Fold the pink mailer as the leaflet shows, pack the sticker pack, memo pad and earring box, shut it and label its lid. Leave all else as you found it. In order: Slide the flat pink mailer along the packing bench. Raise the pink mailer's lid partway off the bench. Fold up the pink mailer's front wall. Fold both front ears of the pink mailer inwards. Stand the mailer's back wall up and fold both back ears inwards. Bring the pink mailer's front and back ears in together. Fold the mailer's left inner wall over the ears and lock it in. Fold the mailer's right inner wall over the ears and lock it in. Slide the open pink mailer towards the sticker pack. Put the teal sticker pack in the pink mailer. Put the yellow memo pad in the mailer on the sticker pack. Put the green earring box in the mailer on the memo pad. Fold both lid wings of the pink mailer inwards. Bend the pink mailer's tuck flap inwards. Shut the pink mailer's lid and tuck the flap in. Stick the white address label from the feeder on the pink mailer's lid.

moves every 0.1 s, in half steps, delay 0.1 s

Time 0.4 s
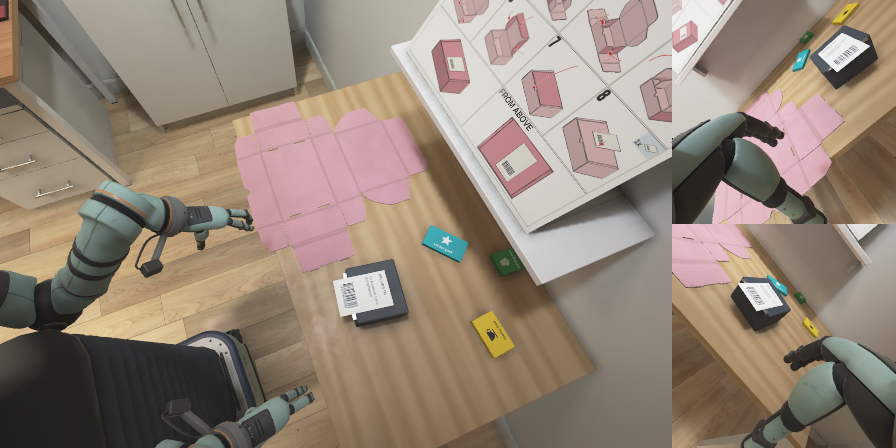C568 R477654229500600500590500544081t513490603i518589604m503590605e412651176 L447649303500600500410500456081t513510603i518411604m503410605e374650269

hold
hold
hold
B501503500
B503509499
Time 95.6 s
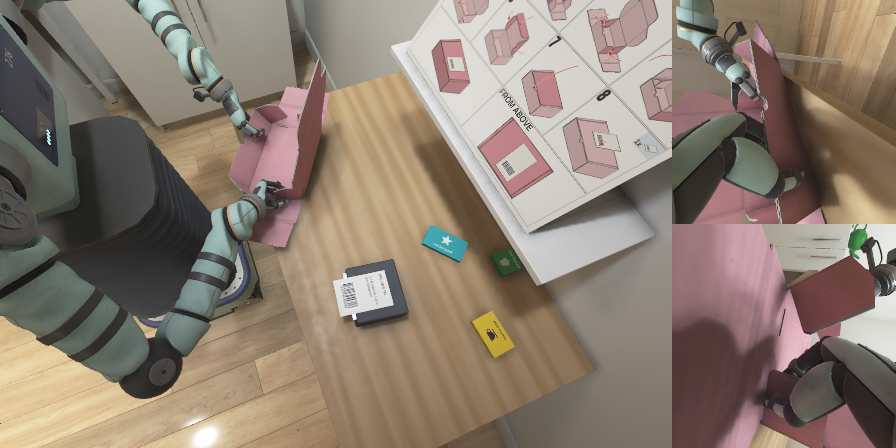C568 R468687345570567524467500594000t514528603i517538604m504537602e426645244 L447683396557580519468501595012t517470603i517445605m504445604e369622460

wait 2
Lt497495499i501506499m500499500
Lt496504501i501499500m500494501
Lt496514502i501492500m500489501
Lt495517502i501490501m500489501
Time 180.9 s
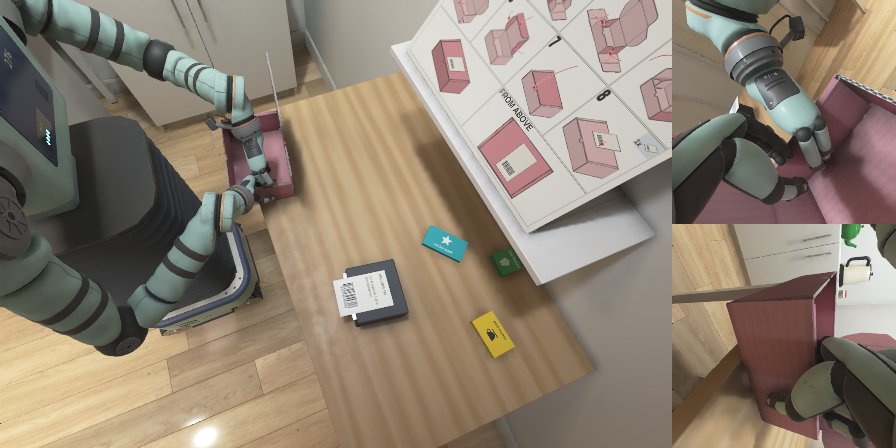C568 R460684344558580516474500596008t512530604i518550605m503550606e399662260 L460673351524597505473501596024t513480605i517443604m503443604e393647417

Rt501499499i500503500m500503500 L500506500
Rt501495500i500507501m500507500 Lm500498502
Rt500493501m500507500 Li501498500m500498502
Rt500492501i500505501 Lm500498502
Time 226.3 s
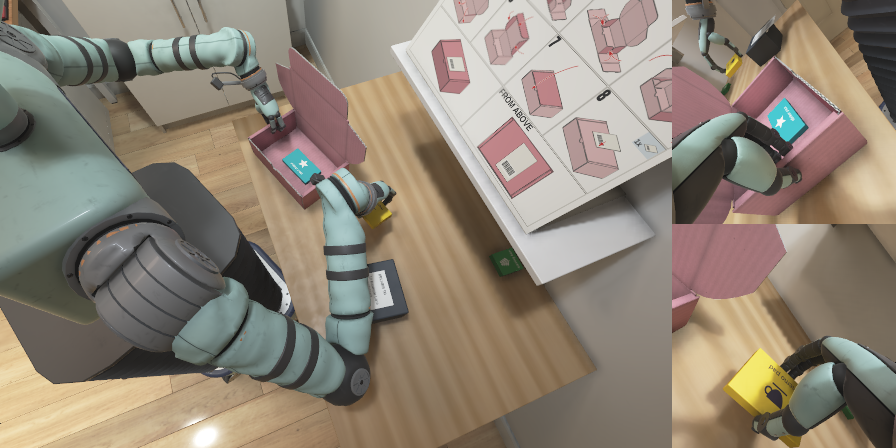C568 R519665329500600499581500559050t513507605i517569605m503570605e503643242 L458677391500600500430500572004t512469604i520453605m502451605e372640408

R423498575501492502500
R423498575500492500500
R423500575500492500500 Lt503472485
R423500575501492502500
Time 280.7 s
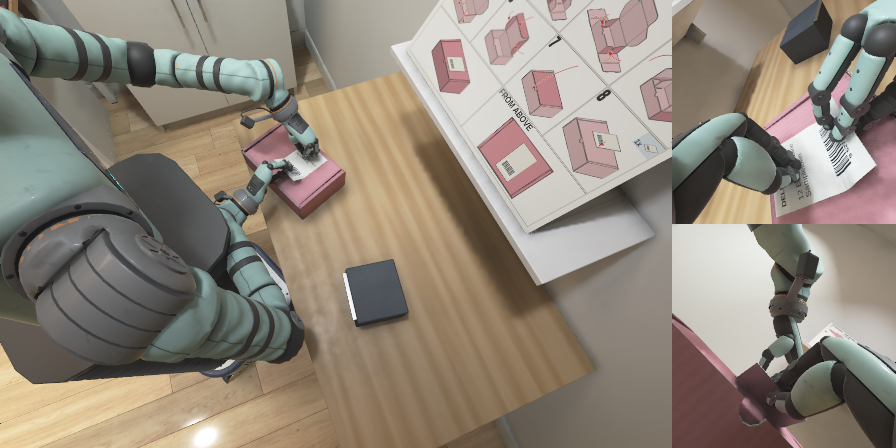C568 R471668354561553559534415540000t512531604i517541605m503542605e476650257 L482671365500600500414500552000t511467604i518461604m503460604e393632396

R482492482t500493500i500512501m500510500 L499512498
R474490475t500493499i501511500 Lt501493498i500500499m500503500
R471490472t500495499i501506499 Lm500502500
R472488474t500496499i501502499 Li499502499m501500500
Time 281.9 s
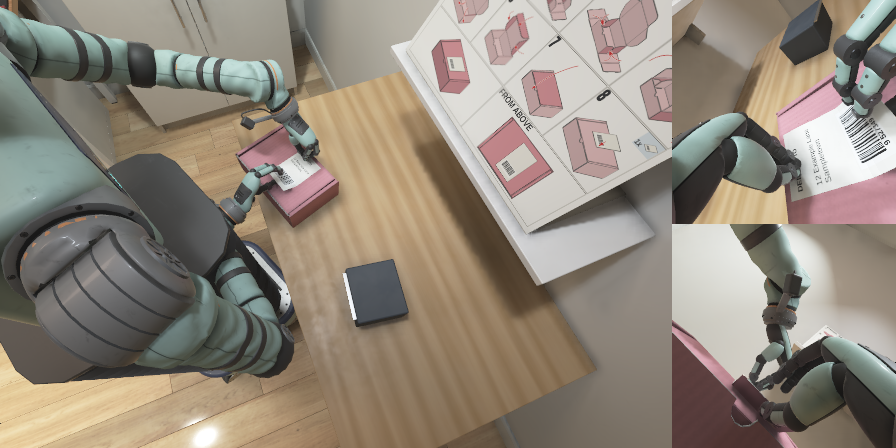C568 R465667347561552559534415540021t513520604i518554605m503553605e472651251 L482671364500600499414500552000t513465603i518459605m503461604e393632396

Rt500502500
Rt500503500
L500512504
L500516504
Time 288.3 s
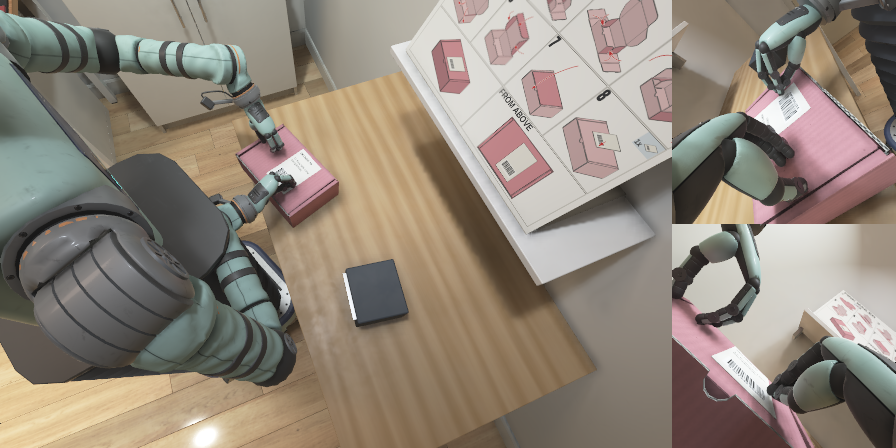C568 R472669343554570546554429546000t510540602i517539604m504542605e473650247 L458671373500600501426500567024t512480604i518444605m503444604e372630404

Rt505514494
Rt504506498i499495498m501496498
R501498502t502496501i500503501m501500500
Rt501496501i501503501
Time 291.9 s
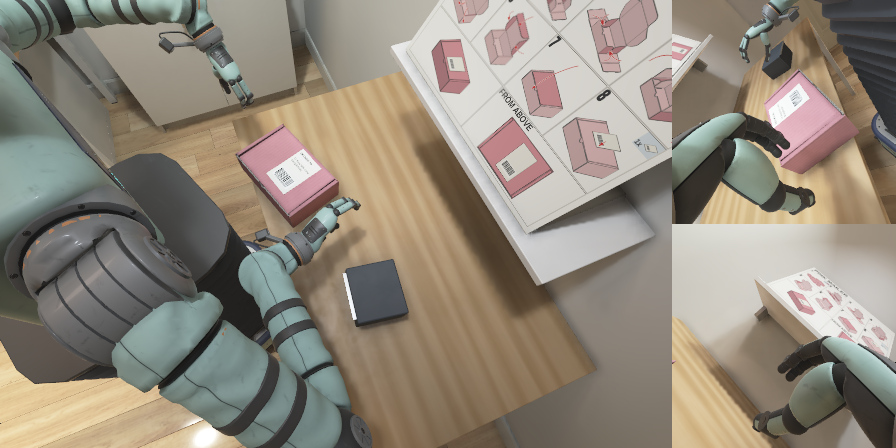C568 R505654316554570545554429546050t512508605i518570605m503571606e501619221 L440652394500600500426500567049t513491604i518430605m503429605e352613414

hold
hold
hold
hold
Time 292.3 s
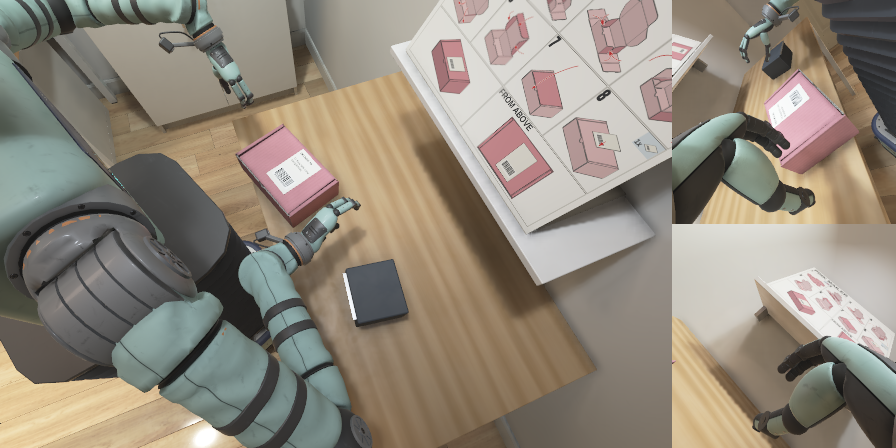C568 R505654316554570545554429546050t512508605i518570605m503571606e501619221 L440652394500600500426500567049t513491604i518430605m503429605e352613414

done
